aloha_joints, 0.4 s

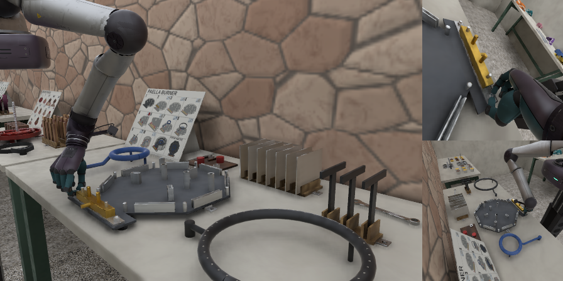R joints 38 108 28 116 63 -78 39, 182 -50 842, 0 0 -100, -54 -84 0, 1, tips 18 34 105, 19 57 108, 6 44 70, -10 40 62, -21 40 56. Torso joints 961. Base. Camera 157 -1024 1189, 41 89 -22, 91 -42 -2
[0.670, 1.886, 0.483, 2.024, 1.106, -1.358, 0.683, 0.01, 0.018, 0.034, 0.105, 0.019, 0.057, 0.108, 0.006, 0.044, 0.070, -0.010, 0.040, 0.062, -0.021, 0.040, 0.056, 0.961, 0.000, 0.000, 0.000]

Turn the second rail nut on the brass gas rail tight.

[1.146, 1.882, 0.630, 1.914, 1.477, -1.177, 0.962, 0.00, 0.019, 0.050, 0.097, 0.022, 0.039, 0.096, 0.006, 0.044, 0.066, -0.010, 0.041, 0.058, -0.021, 0.040, 0.053, 0.961, 0.000, 0.000, 0.000]
